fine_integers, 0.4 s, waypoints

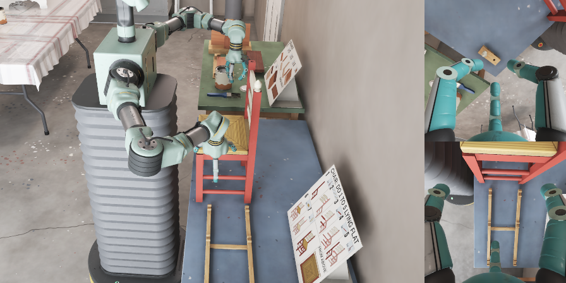R 373 -234 326, 0 45 -89, 90 -39 -19, 142, tips 0 -82 146, 71 41 146, -70 41 147. L 434 407 356, 0 0 -100, -31 -95 0, 44, tips 0 30 146, 26 -15 147, -26 -15 146. Base. Camera 404 -1494 1244, -3 83 -56, 100 5 2
37263,-23429,32582,-23052,-14502,-3516,14210,0,-8179,14616,7096,4078,14649,-7025,4058,14678,43393,40715,35630,30988,-4919,-23,4424,0,3005,14648,2601,-1545,14705,-2594,-1519,14646,0,0,0

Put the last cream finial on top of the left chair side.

37278,-23432,32579,-23055,-14502,-3504,14210,0,-8181,14599,7094,4066,14655,-7032,4040,14659,41881,48659,19565,31005,-4921,35,4500,0,3051,14636,2584,-1545,14702,-2601,-1532,14643,-6,-4,0
